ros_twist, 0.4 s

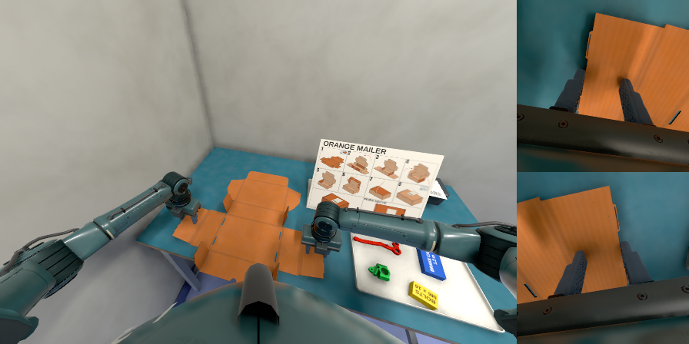R 370 -199 29, -2 -8 -100, -26 -96 8, 46. L 499 279 30, 2 8 -100, -26 -96 -8, 47. Base. Head 0 42. Camera 113 0 628, 74 0 -67, 0 -100 0

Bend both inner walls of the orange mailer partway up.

right_twist: {linear: {x: 0.012, y: 0.043, z: 0.085}, angular: {x: 0.58, y: -0.15, z: 0.01}}
right_gripper: {position: 0.045}
left_twist: {linear: {x: -0.010, y: -0.041, z: 0.084}, angular: {x: -0.58, y: 0.16, z: -0.01}}
left_gripper: {position: 0.045}
cmd_vel: {linear: {x: 0.000, y: 0.000}, angular: {z: 0.000}}
head: {pan: 0.00, tilt: 0.00}
